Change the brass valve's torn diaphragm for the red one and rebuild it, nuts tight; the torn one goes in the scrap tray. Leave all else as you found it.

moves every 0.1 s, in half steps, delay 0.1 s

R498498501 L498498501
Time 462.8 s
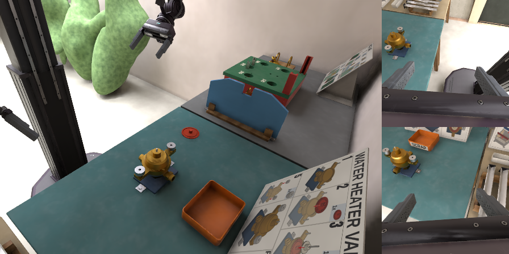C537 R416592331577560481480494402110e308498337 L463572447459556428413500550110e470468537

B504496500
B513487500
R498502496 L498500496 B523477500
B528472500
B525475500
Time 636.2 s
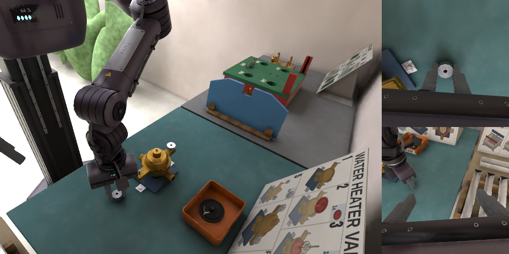C537 R419592313577560481480495402110e339482308 L462636341500600500411500454025e476533406

L503458505500466500500
L504458507500462500500
L506458508500462500500e509478504
L509460509500464500500e507464501
L512462510500464500500e507460505
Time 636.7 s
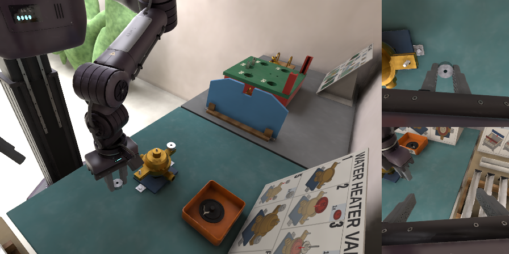C537 R419592313577560481480495402110e339482308 L463624342500600500431500427025e480528408

L516466514500464500500e510464506
L522468516500464500500e512466510
L525470519500462500500e514476515
L526474520500462500500e513478516
L529482521500464500500e513478516
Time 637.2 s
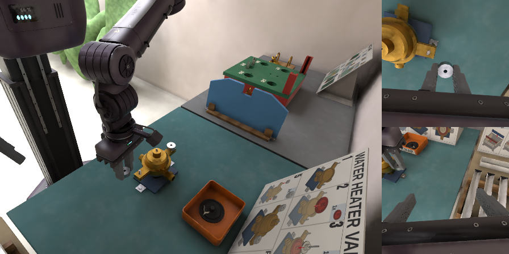C537 R419592313577560481480495402110e339482308 L468615345500600500461500408025e484519412

L531488522500464500500e514488518
L526500520500464500500
L522512518500462500500
L512510510500444500500e505514504
L505502504500426500500e499502498
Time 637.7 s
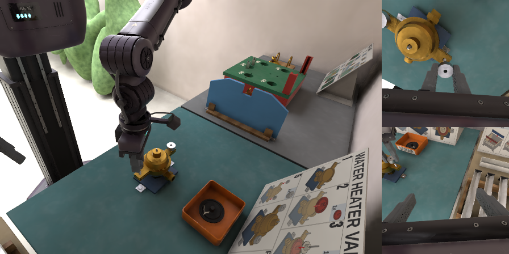C537 R419592313577560481480495402110e339482308 L476614350500600500496500400025e488517417

L499498503500418500500
L499496503500416500500e499504498
L500498504500416500500e499502498
L499498503500424500500e501496497
L499498503500452500500
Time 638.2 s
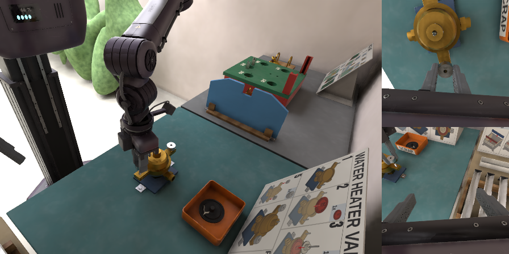C537 R419592313577560481480495402110e339482308 L477615350500600500566500425025e488518418

hold
hold
hold
L499510503e499502494
L499520503e495506491
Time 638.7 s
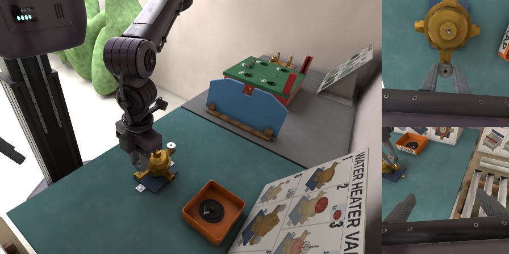C537 R419592313577560481480495402110e339482308 L477614350500600500580500441025e488518418

L499520503
L500518504500498500500
L500510504
hold
hold
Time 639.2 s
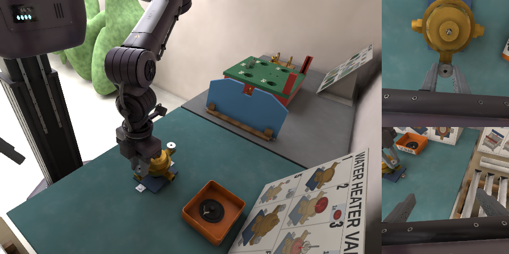C537 R419592313577560481480495402110e339482308 L476619350500600500581500441025e487520417

L500502504500544500500
L500502504500590500500
L500502504500604500500
L500502504500604500500e489468488
L502502504500606500500
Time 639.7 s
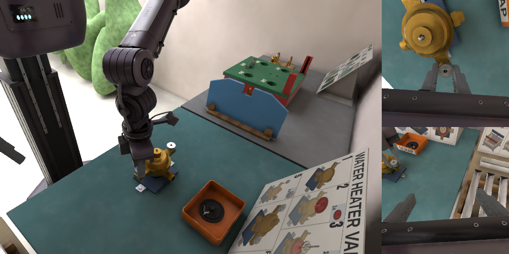C537 R419592313577560481480495402110e339482308 L476619350500600500531500405025e486516416

L502502504500606500500
L502502504500606500500
L502502504500606500500
L502502504500606500500e488486490
L501502502499606498500e495498496
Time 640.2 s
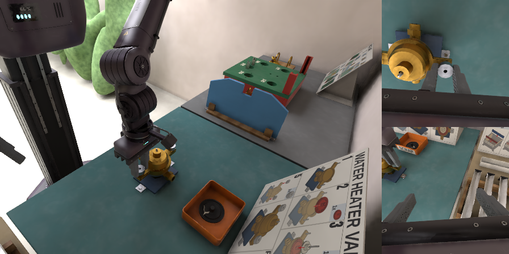C537 R419592313577560481480495402110e339482308 L476619350500600500437500422025e483508412

L501502502500604500500e499504498
L499502503500604500500e499504498
L499502503500606500500e499504498
L499502503500606500500e499502498
L499502503500606500500e499502498
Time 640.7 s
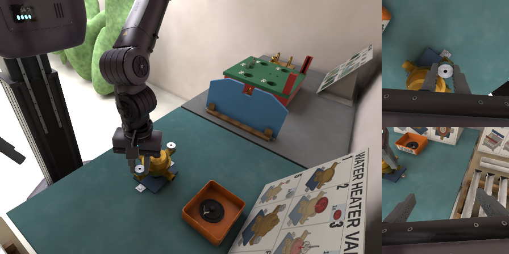C537 R419592313577560481480495402110e339482308 L476619350500600501401500511025e482507412

L499502503500606500500e499504498
L499502503500606500500e499504498
L499502503500606500500e495500496
L499502503500606500500e499504498
L497502504500598500510
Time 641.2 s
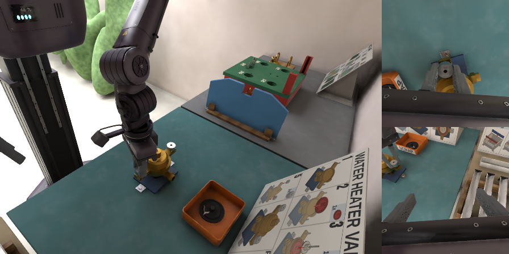C537 R419592313577560481480495402110e339482308 L477619350500600500455500589025e482507412

L497502504500562500500
hold
hold
hold
hold
L499498503498454501500
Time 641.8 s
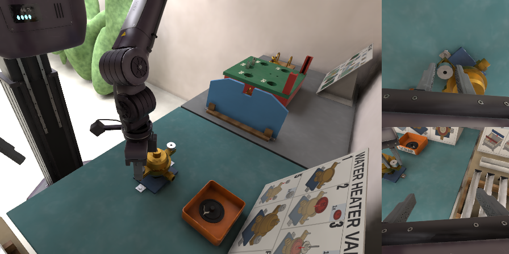C537 R419592313577560481480495402110e339482308 L476620350500600500490500600035e481506411

L501498502498408501500
L502498504500392500500
L499498503500392500500
L499498503500390500500
L499498503500390500500
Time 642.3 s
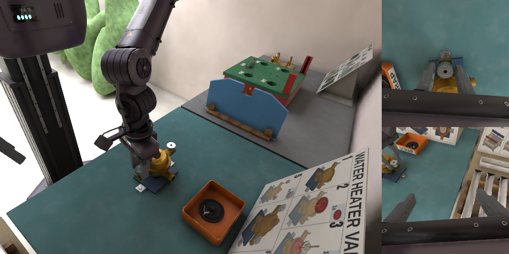C537 R419592313577560481480495402110e339482308 L476619350500600500425500566035e485512414

L499500503500392500500
L499500503500392500500
L499498503500390500500
L499498503500390500500e501522502
L500500504500392500500e499508498
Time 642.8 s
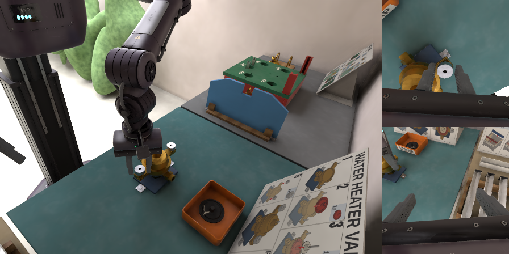C537 R419592313577560481480495402110e339482308 L476619350500600500406500467035e488522417

L499498503500392500500e498504496
L499498503500392500500e497500495
L499498503500390500500e497500495
L499498503500390500500e497498495
L499500503500390500500e498506496
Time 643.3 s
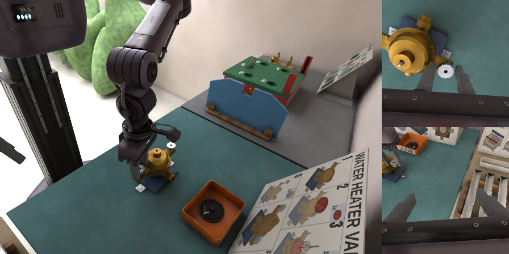C537 R419592313577560481480495402110e339482308 L476619350500600500481500402035e488522417

L501498502500390500500e497500499
L500498504500392500500e499504498
L499498503500392500500e497500499
L499500503500390500500e496498497
L499498503500390500500e498506496
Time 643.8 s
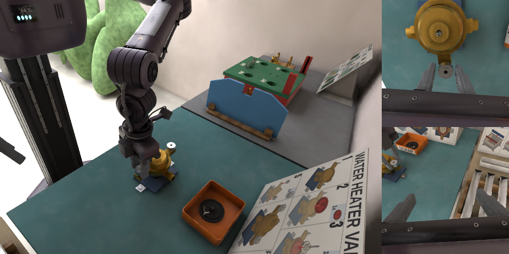C537 R419592313577560481480495402110e339482308 L476620350500600500575500434035e488523418

L499498503500390500500e497500499
L499498503500392500500e496498497
L499498503500392500500e497506495
L499498503500390500500
L499498503498398501500e502522504
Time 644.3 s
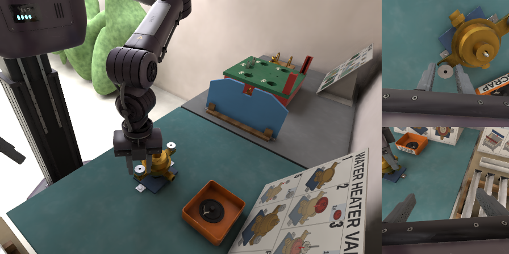C537 R419592313577560481480495402110e339482308 L476619350500600500595500533035e488523418

L500500504498438501500
L500500504500478500500
L499498503
L498498501500502500465
hold
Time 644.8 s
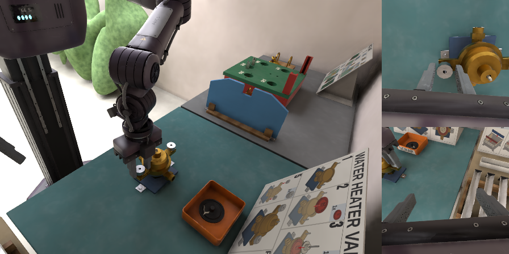C537 R419592313577560481480495402110e339482308 L476619350500600500568500574035e488526419

hold
hold
hold
hold
L500498504500506500500
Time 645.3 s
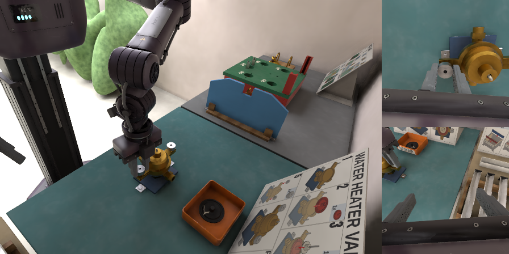C537 R419592313577560481480495402110e339482308 L476619350500600500568500573025e488526418

L500498504500546500500
L499498503500588500500
L499498503500606500500e492470488
L499498503500610500500
L499498503500610500500
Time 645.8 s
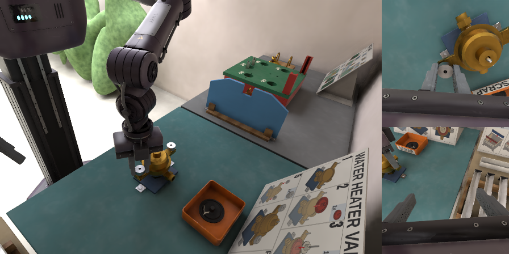C537 R419592313577560481480495402110e339482308 L476619350500600500597500526025e488522417

L499498503500608500500e492468488
L500498504500608500500
L500498504500610500500
L499498503500610500500e486468487
L499498503500610500500
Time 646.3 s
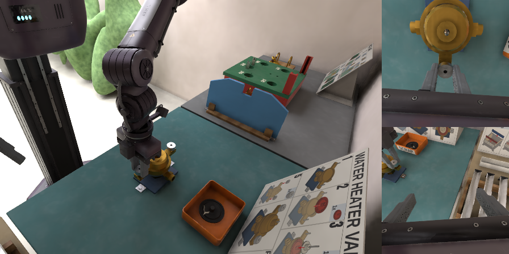C537 R419592313577560481480495402110e339482308 L476619350500600500571500430025e486514415

L499498503500608500500
L500498504500608500500e488484490
L500498504500610500500e495496496
L500498504500610500500e499502498
L500498504500608500500e499504498
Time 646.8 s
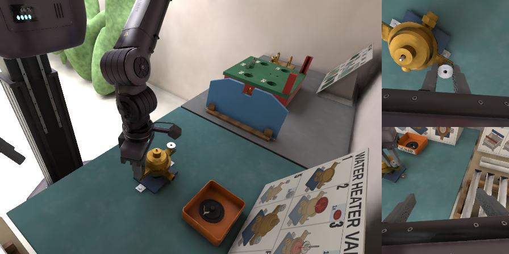C537 R419592313577560481480495402110e339482308 L476620350500600500474500403025e483507412

L500498504500608500500e499504498
L500498504500610500500e495500494
L500498504500610500500e495500494
L500498504500610500500e499504498
L500498504500608500500e503508501
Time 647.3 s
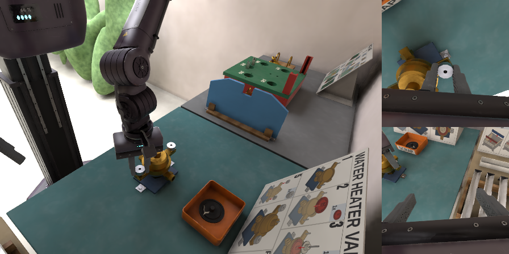C537 R419592313577560481480495402110e339482308 L476620350500600500403500474025e482507412

L500498504500608500500e499502498
L500498504500610500500e495498496
L500498504500610500500e495498496
L500498504500608500500e499502498
L500498504500610500500e495498494
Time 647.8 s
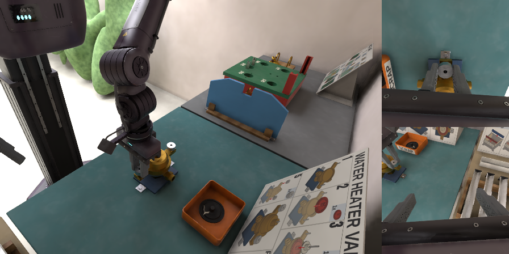C537 R419592313577560481480495402110e339482308 L476620350500600500429500570025e482507412

L500498504500602500510
L500498504500564500500
hold
hold
hold
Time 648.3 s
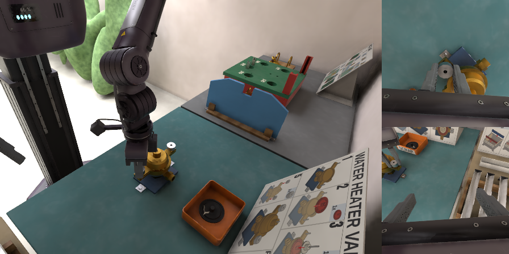C537 R419592313577560481480495402110e339482308 L476620350500600500491500600028e481505411

hold
hold
L498500501
hold
hold
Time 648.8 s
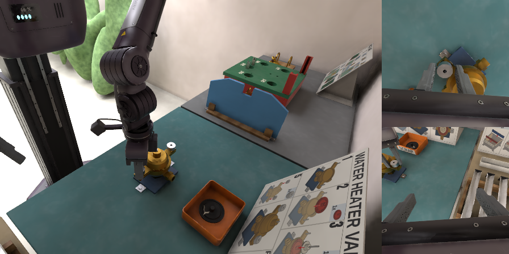C537 R419592313577560481480495402110e339482308 L476620350500600500490500600035e481505411

hold
L499498503500454500500
L499498503500408500500
L500498504500392500500
L499498503500390500500
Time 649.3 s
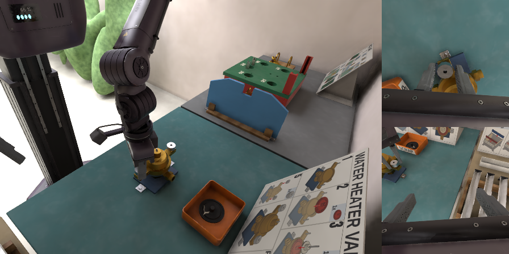C537 R419592313577560481480495402110e339482308 L476620350500600500448500586035e483508412

L501500502499390498500
L499500503499392498500
L499498503498392501500
L499498503498392501500
L500500504500390500500
